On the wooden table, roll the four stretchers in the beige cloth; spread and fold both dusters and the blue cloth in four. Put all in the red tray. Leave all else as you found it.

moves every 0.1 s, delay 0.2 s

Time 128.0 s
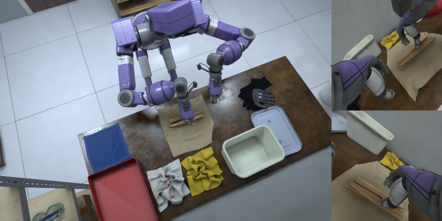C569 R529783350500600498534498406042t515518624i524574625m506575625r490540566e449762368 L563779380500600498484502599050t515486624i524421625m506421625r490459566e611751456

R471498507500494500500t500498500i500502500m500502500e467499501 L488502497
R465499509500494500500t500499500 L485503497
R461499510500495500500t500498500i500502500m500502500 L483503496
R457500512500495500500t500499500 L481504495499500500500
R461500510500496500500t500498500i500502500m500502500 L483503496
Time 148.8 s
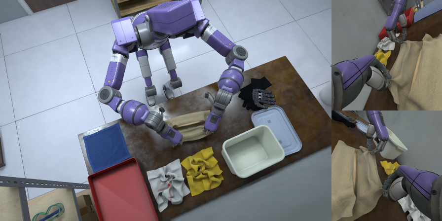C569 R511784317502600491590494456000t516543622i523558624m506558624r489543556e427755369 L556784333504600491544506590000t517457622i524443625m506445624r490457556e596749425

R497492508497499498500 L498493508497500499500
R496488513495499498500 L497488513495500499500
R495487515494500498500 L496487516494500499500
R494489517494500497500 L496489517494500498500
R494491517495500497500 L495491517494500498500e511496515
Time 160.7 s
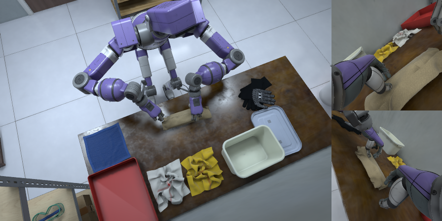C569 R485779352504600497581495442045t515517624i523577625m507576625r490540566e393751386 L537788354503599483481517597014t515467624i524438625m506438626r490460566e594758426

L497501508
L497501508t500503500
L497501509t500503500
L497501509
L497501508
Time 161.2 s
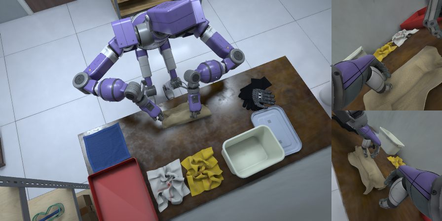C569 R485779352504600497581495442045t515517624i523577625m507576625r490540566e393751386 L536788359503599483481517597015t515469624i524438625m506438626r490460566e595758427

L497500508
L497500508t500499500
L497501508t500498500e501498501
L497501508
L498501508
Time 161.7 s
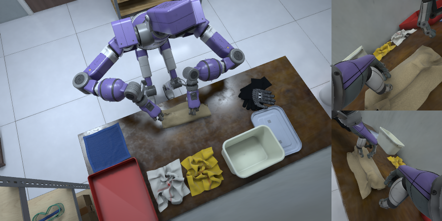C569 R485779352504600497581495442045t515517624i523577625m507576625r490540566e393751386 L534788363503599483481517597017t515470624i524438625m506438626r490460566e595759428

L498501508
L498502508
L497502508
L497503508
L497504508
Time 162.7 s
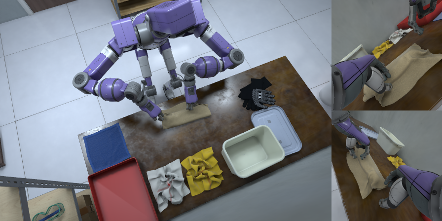C569 R485779352504600497581495442045t515517624i523577625m507576625r490540566e393751386 L532791371503599483481517597015t515468624i524438625m506438626r490460566e595761429

hold
R500500500500501500500t500498500i500502500m500502500 L500496500
R501500500500502500500t500497500i500503500m500503500 L501491500
R503500500500504501500t500496500i500504500m500505500 L503487501
R505500499501505501500t500498500m499502500 L506485502
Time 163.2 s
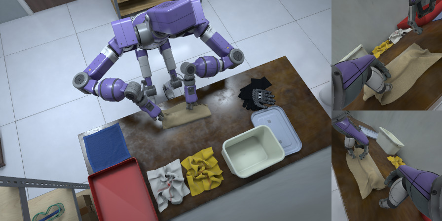C569 R485779352504600497580495440049t515515624i523579625m507579625r490540566e393751386 L532789371503599483481517597015t515468624i524438625m506438626r490460566e595760429

R507500499501505501500t500495500i500505500m499505500 L508484502
R508500499500505501500t500498500i500502500m500502500 L509486503500501500500t500502500i500498500m500498500e508488505
R509500500500508500500t500494500i500506500m500506500 L511489503501504500500
R512500500500510500500t500498500i500502500m500502500 L514490503502506500500t500502500i500498500m500498500
R515501501500511500500t500493500i500507500m500507500 L517490504502508500500t500503500i500497500m500497500
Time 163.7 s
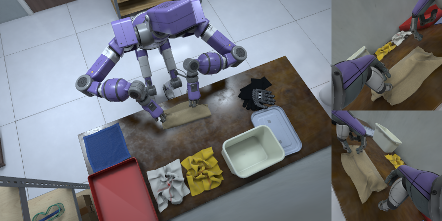C569 R489779351503600498574497432058t515510625i523584625m506584625r490540566e398753382 L536782372503599484483517597018t515470624i524437625m506437626r490460566e599755432

R518502501501511501500t500498500i500502500m500502500 L520491505502508500500i500498500
R522502502501511501500t500493500i500506500m500506500 L524491505502508500500t500505500i500496500m500496500
R526502502500511500500t500497500i500502500m500502500 L528492505502508500500t500502500i500498500m500498500
R529502503500511500500t500492500i500507500m500507500 L531492506501508500500t500505500i500495500m500495500
R531503504500511501500t500497500i500502500m500503500 L534493507501508500500t500502500i500498500m500498500
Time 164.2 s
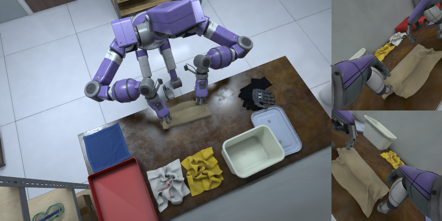C569 R500780352502600498557498418073t515502625i523591625m506591625r490540566e412756374 L549777375501599487499513599027t515474624i524432625m506432626r490460566e608750446

R535504504500511501500t500493500i500507500m500507500e545502486 L538494508502508500500t500505500i500495500m500495500e514485543
R538504504500511500500t500497500i500503500m500503500 L540495508502508500500t500502500i500499500m500499500
R540504504500511500500t500493499i500508500m500508500 L542496509502508500500t501505500i500495500m500495500
R540504505500510500500t500497500i500503500m500503500 L543497509502508500500t501502500i500499500m500498500
R534503504500508500500t500495499i500505500m500506500 L536498507501507500500t500504500i500496500m500496500
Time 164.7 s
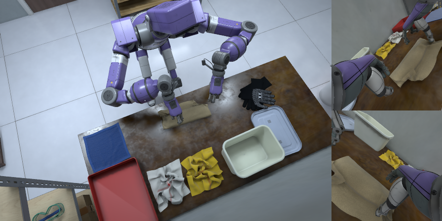C569 R519782354500600499539499408092t515494624i524601625m506600625r490540566e435758368 L569774380499600490513510599038t515480624i524427625m507426626r490460566e614744467

R524503503500506500500 L526499505501505500500t500503500i500497500
R512502501 L513500503
R504500500500501500500 L504500501
hold
hold
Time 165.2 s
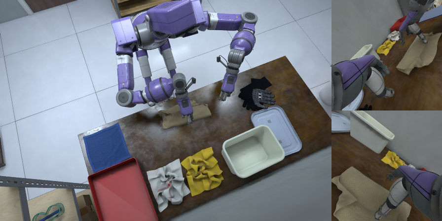C569 R528783355500600499533499405096t515490624i524604625m506604625r490540566e449759368 L578774381499600492519508598044t515483624i524423626m507424626r490460566e614742476

R500501500
R500503500
R500505500
R500506500
R500506500
R500506500
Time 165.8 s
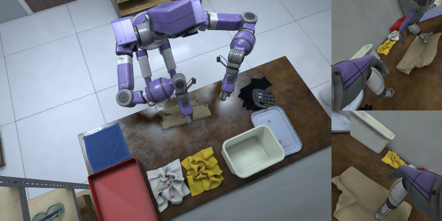C569 R528784356500600499533499405096t515490624i524604625m506604625r490540566e449760368 L578774381499600492519508598044t515483624i524423626m507424626r490460566e614742476

R500506500
R500506500e498500500
R500506500
R500506500
R500506501
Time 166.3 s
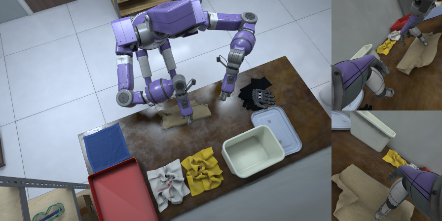C569 R528787356500600499533499405096t515490624i524604625m506604625r490540566e448760368 L578774381499600492519508598044t515483624i524423626m507424626r490460566e614741476

R500506501
R500506500
R500506500
R500506500
R501506500
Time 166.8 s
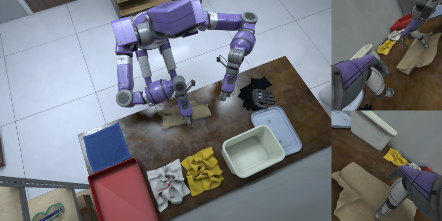C569 R528791356500600499533499405096t515490624i524604625m506604625r490540566e447762369 L578774381499600492519508598044t515483624i524423626m507424626r490460566e614741476

R501506500
R500506501
R500506500
R500506500
R500506500
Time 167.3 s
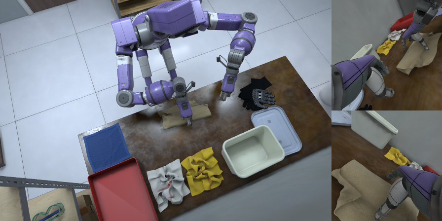C569 R528794356500600499533499405096t515490624i524604625m506604625r490540566e447764369 L578774381499600492519508598044t515483624i524423626m507424626r490460566e614741476

R500504500
hold
hold
Rt500504501i500497501m500499500
Rt500508501i500493501m500495500
hold
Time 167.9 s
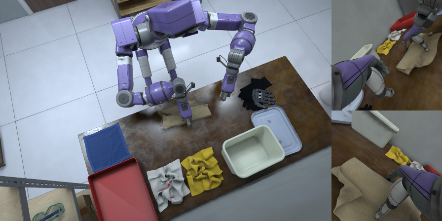C569 R528795356500600499533499405096t515490624i524604625m506604625r490540566e447765370 L578774381499600492519508598044t515483624i524423626m507424626r490460566e614741476

Rt500505500m500495500
Rt500504500i500497500m500495500
Rt500504500i500497500m500495500
Rt500504500i500497500m500495500
Rt500504500i500497500m500495500
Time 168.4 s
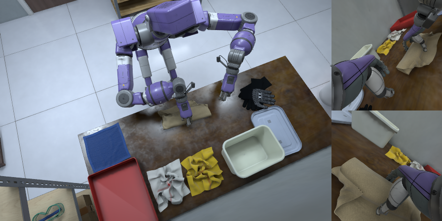C569 R528795356500600499533499405080t515500625i524595626m506596625r490540566e447765370 L578774381499600492519508598044t515483624i524423626m507424626r490460566e614741476

Rt500504500m500495500
Rt500504500i500497500m500495500
Rt500504500m500495500
Rt500504500i500497500m500495500
Rt500504500i500497500m500495500
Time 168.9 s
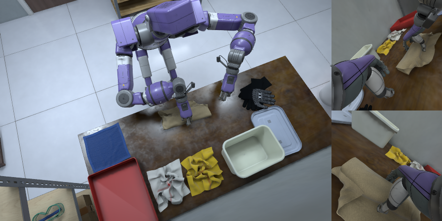C569 R528795356500600499533499405071t515505624i523591626m506590625r490540566e447765370 L578774381499600492519508598044t515483624i524423626m507424626r490460566e614741476

Rt500504500m500495500
Rt500504500i500497500m500495500
Rt500504500m500495500
Rt500504500i500497500m500495500
Rt500504500i500497500m500495500
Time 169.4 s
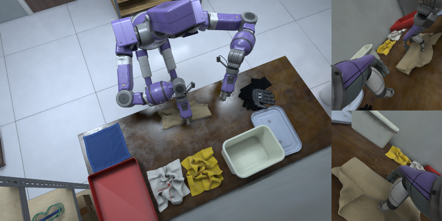C569 R528795356500600499533499405062t515509624i523587626m506584626r490540566e447765370 L578774381499600492519508598044t515483624i524423626m507424626r490460566e614741476

Ri500497500m500494500
Ri500497499m500494499
Rt500500499i500496500m500497499
Rt500500499i500495500m500499499
Rt500501500i500495500
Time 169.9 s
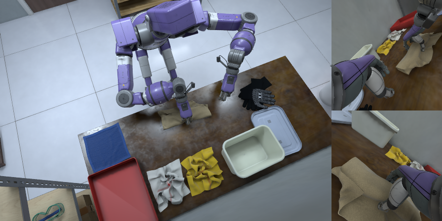C569 R528795356500600499533499405059t515509624i523583625m506582626r490540566e447765370 L578774381499600492519508598044t515483624i524423626m507424626r490460566e614741476

hold
Ri500495500
hold
Rt500502500i500495500
Ri500494499
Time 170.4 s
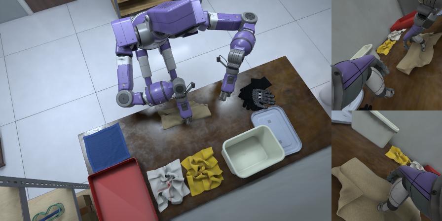C569 R528795356500600499533499405060t515506624i524581626m506582625r490540566e447765370 L578774381499600492519508598044t515483624i524423626m507424626r490460566e614741476

hold
Rt500502500
Rt500506501i499498500m500498500
Rt501515500i499494500m500494499r500500498
Rt501523499i499490499m500491498r500500497
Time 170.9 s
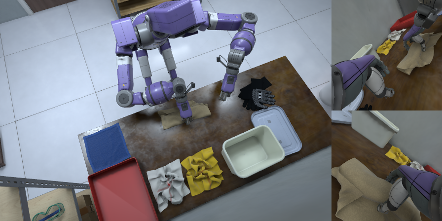C569 R528795356500600499533499405060t515505624i524579625m506581625r490540566e447765370 L578774381499600492519508598044t515483624i524423626m507424626r490460566e614741476

Rt502525497i499488498m500490497r500500497
Rr500500497
Ri499487498m500490498r500500497
Rr500500497
Rr500500497
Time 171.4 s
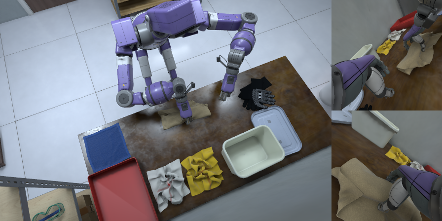C569 R528795356500600499533499405058t515507624i524580625m506580625r490540562e447765370 L578774381499600492519508598044t515483624i524423626m507424626r490460566e614741476

Rr500501497
Rt502525497
Rr500501498
R500497500r500501498
R500494500499500500500
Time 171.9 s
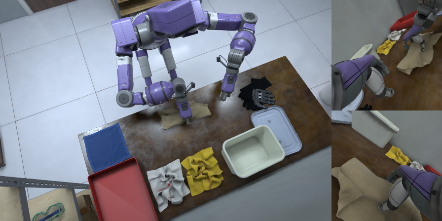C569 R528795356500600499533499405058t515508624i524580625m507580625r490541558e447765370 L578774381499600492519508598044t515483624i524423626m507424626r490460566e614741476

R500491501498500499500r499501499
R500488501497500499500
R500487500497500499500m499489497
R500486500497500499500t501523497i499487498m499489498
R500487500497500499500t501517496i499487498m500490498e500491497
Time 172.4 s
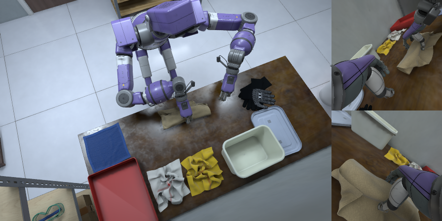C569 R528791356501600496533496406038t515520624i524573625m506574624r489543556e447763369 L578774381499600492519508598044t515483624i524423626m507424626r490460566e614741476

R500486501497500499500t501517496
R500486501497500499500t501519496i499487498m500489498
R500486501497500499500i499487498
R500486500497500499500t502521495i499487497m499489497
R500487500497500499500t502522495i499486497m499488497
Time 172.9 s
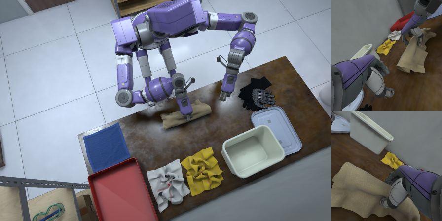C569 R529784356503600491532490406037t515519624i524571625m507572625r489543556e448759368 L578774381499600492519508598044t515483624i524423626m507424626r490460566e614741476

R500489500
R500491501498500499500
R500495500t502524495m500488496
R500498500i498486497
hold
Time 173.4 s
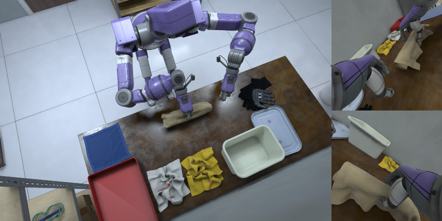C569 R529779356505599487532486406037t515518624i524570626m506571626r489543556e448758367 L578774381499600492519508598044t515483624i524423626m507424626r490460566e614741476

Rm499488496
Rt502525494i498486496
Rm499488496
hold
hold
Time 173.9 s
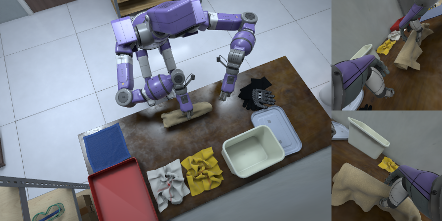C569 R529779356505599487532486406037t514518624i524569626m506570626r489543556e448758367 L578774381499600492519508598044t515483624i524423626m507424626r490460566e614741476

hold
R498497498500497500500
R496494497500493500500
R494491495500490500500
R493490494501488501500
R492490492501487501500
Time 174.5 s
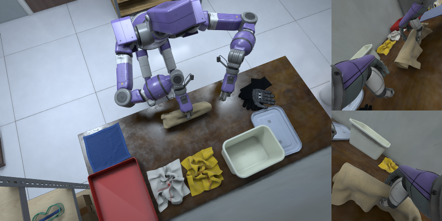C569 R527777355506599487540486409037t514518624i524569626m506570626r489543556e444757367 L578774381499600492519508598044t515483624i524423626m507424626r490460566e614741476

R491490492501487500500
R491490492501487500500e478492500
R491490492501487500500
R491490491500487500500 L500500500
R491491491500487500500
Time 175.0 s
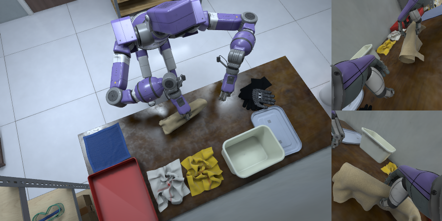C569 R523773351507599490558488420036t514518624i524569626m506570626r489543556e434753367 L578774381499600492519508598044t515483624i524423626m507424626r490460566e614742476

R491493490501487501500
R491493490501488501500
R491494490501488500500
R490495490501487500500
R490496489500487500500
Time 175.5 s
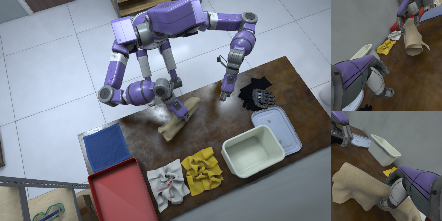C569 R519769346508599493575489435036t514518624i524569626m506570626r489543556e426751368 L578774381499600492519508598044t515483624i524423626m507424626r490460566e614742476

R490495489500487500500
R490496490500487500500
R490496489500487500500
R489496488500487500500
R490496488500487500500
